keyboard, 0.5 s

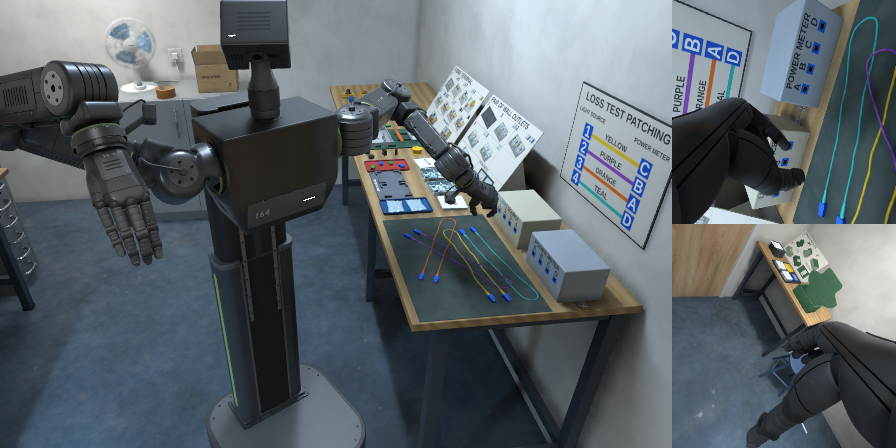R -262 353 558, 0 100 0, 57 0 -82, 81, tips 13 -10 103, 18 89 104, 3 90 105, -11 90 102, -24 88 86. L 398 692 1193, 11 90 41, -96 -1 27, 13, tips 12 -21 105, 13 -57 105, 5 -37 62, -8 -34 56, -18 -33 50. Base. Camera 836, -1 52 86, 100 1 0

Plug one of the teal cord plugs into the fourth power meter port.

L> d15 f38 w85 i11 q17 l1
